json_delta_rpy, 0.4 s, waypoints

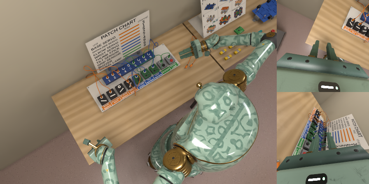R 378 -323 222, 54 79 -30, 42 5 91, 26. L 415 397 250, 50 -5 -87, -10 -100 0, 26. Base. Camera 161 393 1412, 21 -28 -93, -78 -62 1

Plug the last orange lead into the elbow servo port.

{"right": {"position": {"x": -50.4, "y": -58.3, "z": -39.5}, "rotation": {"roll": -26.0, "pitch": -19.7, "yaw": 25.3}}, "left": {"position": {"x": 0.2, "y": -0.1, "z": -0.1}}}
